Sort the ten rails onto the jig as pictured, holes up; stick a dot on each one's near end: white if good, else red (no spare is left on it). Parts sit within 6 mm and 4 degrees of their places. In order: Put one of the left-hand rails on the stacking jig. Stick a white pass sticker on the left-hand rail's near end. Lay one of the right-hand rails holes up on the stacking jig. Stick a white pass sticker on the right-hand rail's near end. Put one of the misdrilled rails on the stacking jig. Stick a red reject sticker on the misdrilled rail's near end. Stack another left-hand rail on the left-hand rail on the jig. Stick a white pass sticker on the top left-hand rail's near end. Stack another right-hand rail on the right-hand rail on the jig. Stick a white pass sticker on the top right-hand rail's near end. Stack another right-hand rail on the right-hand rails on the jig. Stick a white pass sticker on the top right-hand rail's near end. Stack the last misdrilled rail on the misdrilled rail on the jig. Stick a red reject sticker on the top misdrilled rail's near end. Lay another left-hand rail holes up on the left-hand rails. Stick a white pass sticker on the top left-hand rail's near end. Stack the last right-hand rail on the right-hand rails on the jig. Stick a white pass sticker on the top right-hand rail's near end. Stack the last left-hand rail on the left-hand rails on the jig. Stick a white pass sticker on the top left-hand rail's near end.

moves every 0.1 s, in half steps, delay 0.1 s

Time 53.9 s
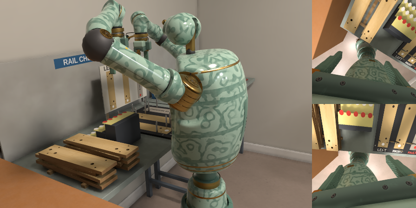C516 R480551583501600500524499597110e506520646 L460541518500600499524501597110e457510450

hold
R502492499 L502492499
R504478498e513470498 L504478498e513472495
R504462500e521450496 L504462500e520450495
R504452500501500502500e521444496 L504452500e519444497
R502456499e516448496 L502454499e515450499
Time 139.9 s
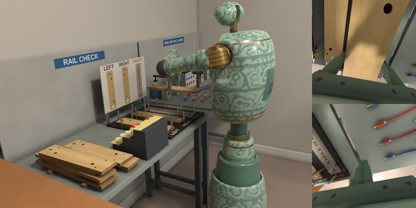C516 R569616742489599487567517572000e646551760 L522607697500600501554500584090e506559625

hold
hold
hold
hold
R499500498 L498500501
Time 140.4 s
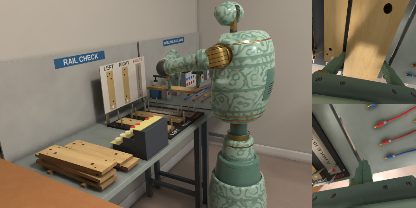C516 R569616742489599487567517573000e646551760 L522607697500600501554499584090e506559626

R496500488498502501500 L490514507
R494500479496506504500 L480532514
R489502470495508507500 L471548522
R486502462495510507500 L466558526
R481504454493512508500 L467562523
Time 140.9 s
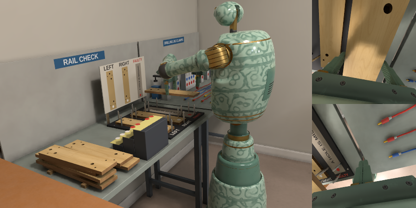C516 R567616737485598485569521569000e645551760 L516615701500600501554499584090e509563628

R479504446489514510500 L471564519
R477504440488516513500 L483564511
R476504438490518512500 L496564504
R477504442490516512500 L500562500
R480504447492514511500 L502560499
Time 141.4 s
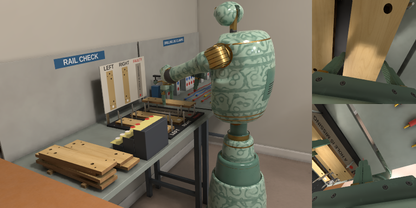C516 R561618722473594479576534556000e642554760 L511634705500600501554499584090e516571632

R484504454494512510500 L502554499
R486502464494510510500 L502544499
R488500472495508507500 L502532499
R492500479498506505500 L501522497
R496500488 L500510500
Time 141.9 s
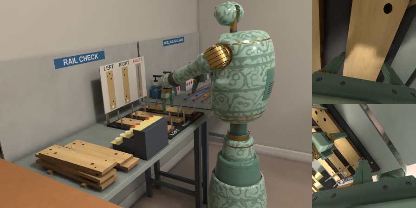C516 R556619712464590477578543546000e639558760 L511647705500600501554499584090e522577634

hold
hold
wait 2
L500496500
hold
hold
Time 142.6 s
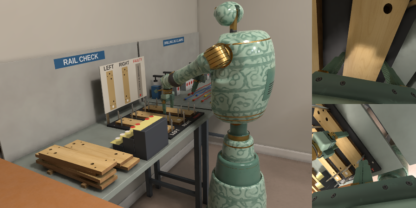C516 R556619711463590478578543545000e638559759 L511647705500600501554499584090e522577634

hold
R500500496 L502498499500500500519
R498500492 L502502499
R496500488
R496500488 L499496498
R495500487 L499476498
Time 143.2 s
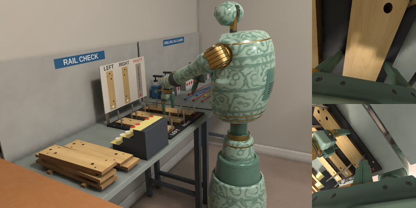C516 R556619710463590478578543545000e637559759 L511648705500600501554499584109e523577634

R494502483 L499454498
R488504468 L498430496
R483504448 L495414491
R473506424 L485412474
R465510408 L471418452
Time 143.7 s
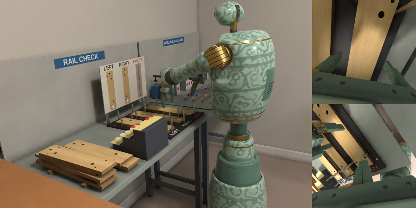C516 R553620702463590478578543545000e630562759 L511633704499600501554499584109e516573631

R466522410 L459428431
R470534423 L451434420
R477556446 L451442421
R484570468 L459450431
R490566480 L469462448
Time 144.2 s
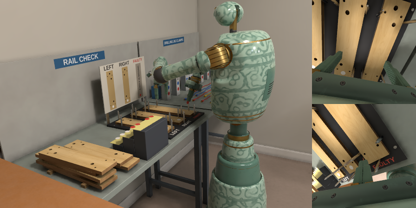C516 R544628682463590478578543545000e609574750 L500614687499600502554499584109e501565613

R493552490 L478474462
R496528497 L487486479
hold
L500498500
hold
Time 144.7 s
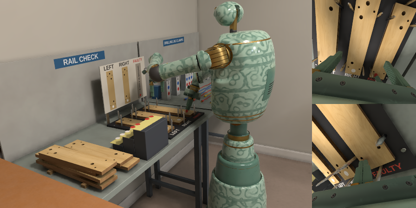C516 R542639679463590478578543545000e608581746 L495608678500600501554499584109e497562605

hold
hold
R500500500500500500512
hold
hold
hold
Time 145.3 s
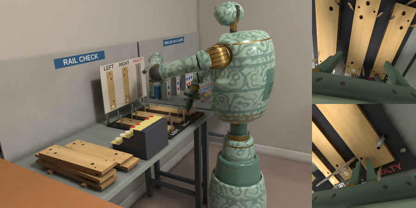C516 R542640679463590478578543545012e609581746 L495608678500600501554499584109e497562606

R503502501
R509506504
R515510508501500497500
R517512507504500491500
R515512508511500481500
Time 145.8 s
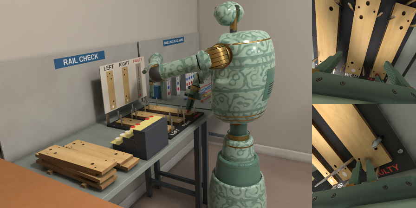C516 R544641680464591478578542545012e610581747 L495608678500600501554499584109e497562606

R510512506516500474500e447480489
R506512504518500469500
R506510504520500468500
R508506503519500470500
R508504503514500475500
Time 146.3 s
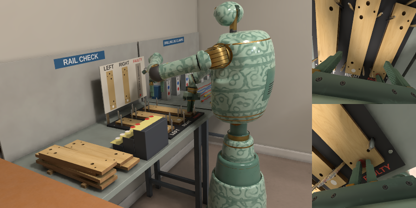C516 R546645682487599491585516550012e597577743 L494608678500600501554499584109e497562606

R506506504512500480500
R504510503510500484500
R503508501506500490500
hold
hold
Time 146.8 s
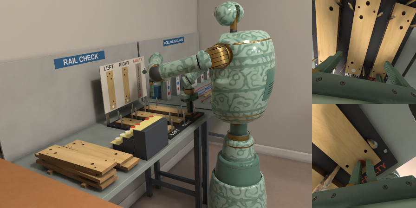C516 R548645682504600502586496550012e588574738 L495608678500600501554499584109e497562606

R502486499497498504500 L500500500
R499462498493496508500
R496430497489494514500
R497412499489490519500
R496416506488480520500
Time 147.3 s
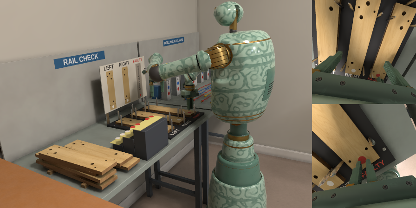C516 R547637682498600497585503553012e590570742 L494608678500600501554499584109e496562606

R494426519485470519500
R494440532484460517500
R496454540483452515500
R497462539482452513500
R499466534483458511500
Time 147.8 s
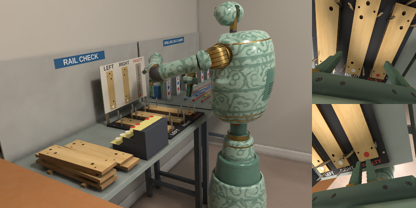C516 R546619688485597480563525574012e604563752 L495608678500600501554499584109e497562605

R500474527487468509500
R498482519492478506500
R500490509496488502500
hold
hold
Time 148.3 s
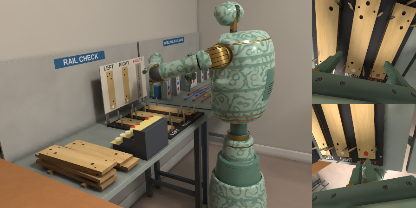C516 R546613695485593466539537584012e612562756 L495608678500600501554499584109e497562605

R502500499500500500500
hold
hold
B501503501
B502509502
B503516503
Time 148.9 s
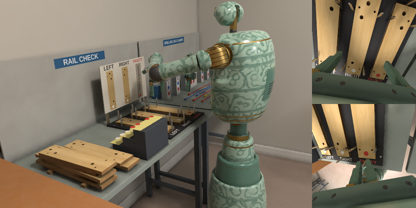C516 R545613694485593465539538584012e612562755 L494608678500600501554500584109e496562605

B505523505
B506529507
B507535508
B509541509
B510546510
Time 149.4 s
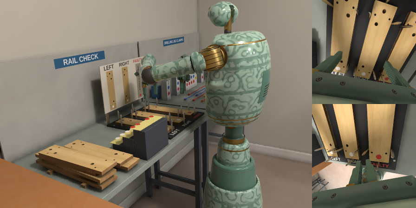C516 R533613681486593465537538585012e600562746 L482608664499600501552500586109e487562593

B510550511
B511555512
B512559513
B513563514
B514566515
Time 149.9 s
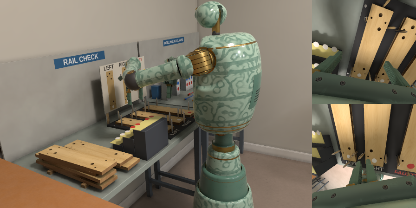C516 R509613656488593465533537587012e574562724 L459608636500600501548499588109e468562566

B514568515
B514569515
B514570516
B514570516
B514570516
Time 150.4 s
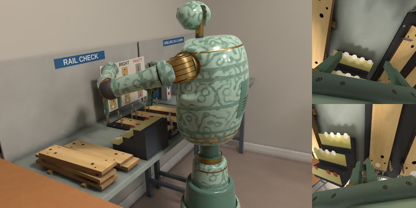C516 R481613621490593464528537588012e542562694 L432608599500600501542499591109e446562530

B514569515
B514568515
B514566514
B513563514
B512559513
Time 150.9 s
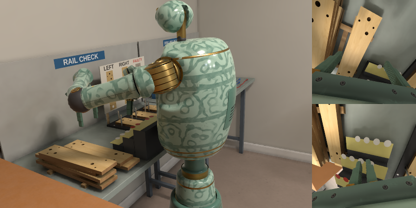C516 R455613586492593464523537590012e512562662 L408608561500600501537499593109e425562493

B511555513
B511551512
B510546510
R500500500 B509541509
B507536508
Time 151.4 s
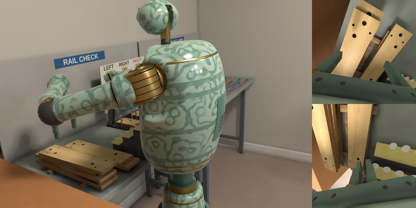C516 R436613558494593463519537591012e489562635 L390608531500600501533499594109e410562463

B506529506
B505523505
B504517504
B502510502
hold
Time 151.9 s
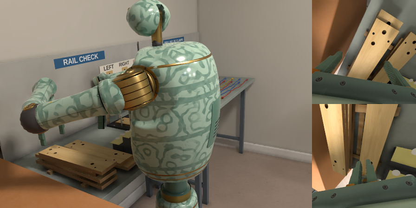C516 R428613545494593463517537591012e478562621 L383608516500600501531499595109e404562447

hold
hold
hold
hold
hold
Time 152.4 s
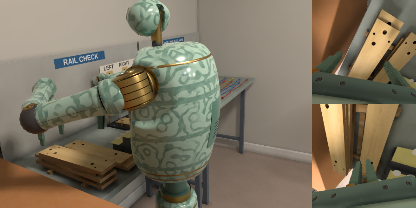C516 R428613545494593463517537591012e478562621 L383608516499600501531499595109e403562446

hold
R507498519498492501508 L510502511500502500500
R513496538496482500500 L517506521500504500500
R521494559493472499500 L525510532500506500500
R525492577491464500500 L530512541500508500500
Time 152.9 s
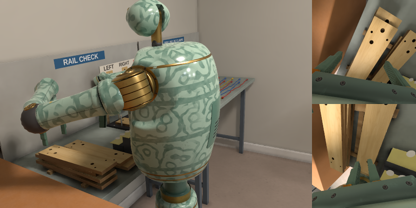C516 R430612550498592461508539591020e481562623 L385609519499600501533499594109e403562448

R531492596488458499500 L535516547500510500500
R535490610486450498500 L540518552500512500500
R540490619485446496500 L544518556500512500500
R541492621487444496500 L545518558500512500500
R541500616487444493500 L543520559501512502500
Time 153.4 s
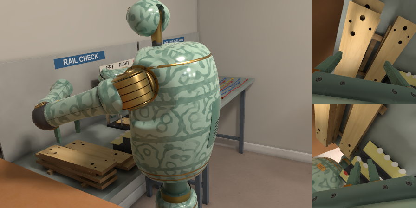C516 R439610579518586452470551581020e496558630 L396614533500600500542500591109e406564460

R541514607488446490500 L543520559500512500500e527518554
R537544587487448488500 L544518556500510500500
R532572564489450488500 L540516554502510499500
R527584545491458487500 L534516546502510499500
R521580528495468489500 L528512537501508502500
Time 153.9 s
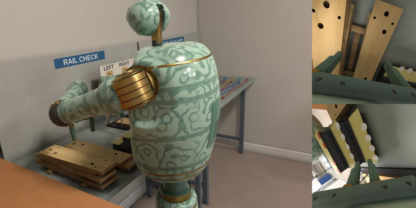C516 R449621603548577457443564551020e494560628 L407619549500600500552499586109e413568475

R515564517496476493500 L521508528501506502500
R512546510497482495500 L516506519
R506524504500490496500 L509502509500502500500
L504500503
hold
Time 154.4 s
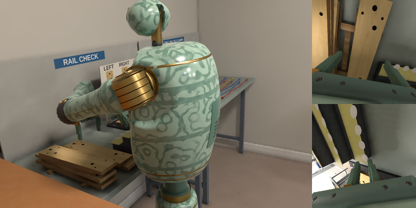C516 R452633607559572463440570539020e487568623 L412621555500600500555500583109e417569482

hold
R504508498498500496500 L515520490
R507518496495500494500 L526546480
R510520493495500494500 L527566478
R510516493497500495500 L526574480
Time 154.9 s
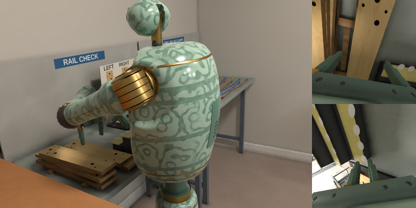C516 R453636606561569461442572537020e486570622 L415628552500600501555500583109e418572480

R510514493498500496500 L517568489
R512512492 L507554496
R510506493 L502534499
R507498496 L500514500
R505492497 L500504500
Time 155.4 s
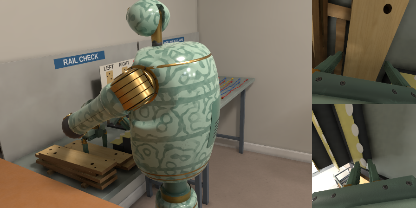C516 R455639604563567461443574536020e487572622 L418643550500600500555500583109e421581478

R503488496
R501486497
R504486498
hold
hold
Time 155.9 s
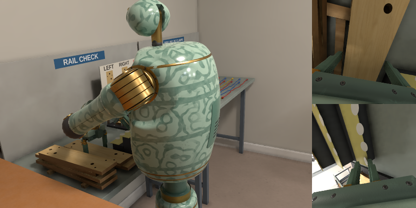C516 R456636604563567461443574536020e488570623 L418643550500600501555500583109e422581478

R502500499500500500480 L500498500500500500460
L502498499500500500460
L502500499502500499460
L502500499502500499490
L502500499500500500490
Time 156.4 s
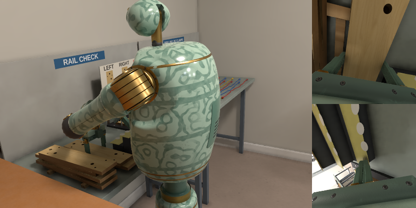C516 R456636604563567461443574536000e488570623 L418643550500600501555499583090e422581478

L500500500500500500490
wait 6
L499500498
hold
hold
R497486499506500508500 L499486498
R496472500511502517500 L499474498
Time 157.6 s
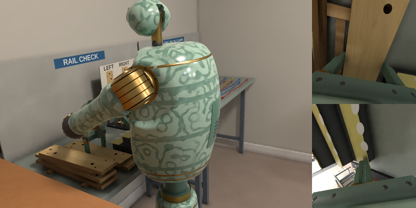C516 R457636604563567461443574536000e488570623 L418643550500600501555500583090e422581478

R496464502513504521500 L502462499
R496464502512510519500 L503454501
R492466502509524513500 L500446500
R487466502509538509500 L500440500
R485464501509548509500 L500430500
